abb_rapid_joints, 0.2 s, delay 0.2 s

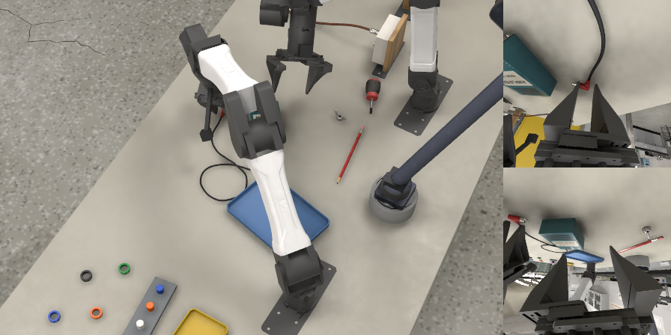R joints 21 8 109 65 51 -112, 322 -116 76, -26 58 -77, -77 -61 -20, 75. L joints 35 48 61 56 70 -37, 447 -14 19, 1 -42 -91, 97 24 -10, 26. Camera -255 997 1524, 30 -49 -82, -85 -52 0
T_ROB_R: MoveAbsJ [21.2,8.2,109.0,65.1,50.5,-112.2], vmax, fine, tool0;
T_ROB_R: g_MoveTo 75.0;
T_ROB_L: MoveAbsJ [35.4,47.6,60.6,56.4,70.4,-37.0], vmax, fine, tool0;
T_ROB_L: g_MoveTo 25.8;

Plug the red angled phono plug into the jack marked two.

T_ROB_L: MoveAbsJ [35.4,48.2,60.6,56.0,70.4,-37.0], vmax, fine, tool0;
T_ROB_L: g_MoveTo 21.5;
